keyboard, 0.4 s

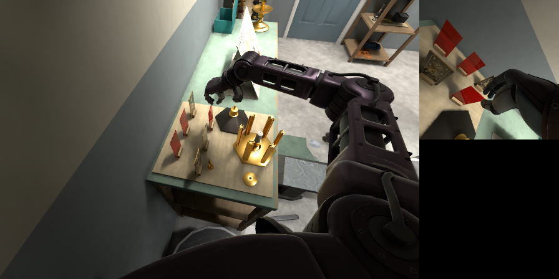R 21 451 475, 7 98 19, -96 2 28, 9, tips 13 30 103, 19 51 105, 5 51 104, -8 34 54, -18 32 49. Base. Head -18 56. Camera 623, 0 83 56, 100 0 0

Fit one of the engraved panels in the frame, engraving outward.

> a67 f4 w53 i5 q4 z6
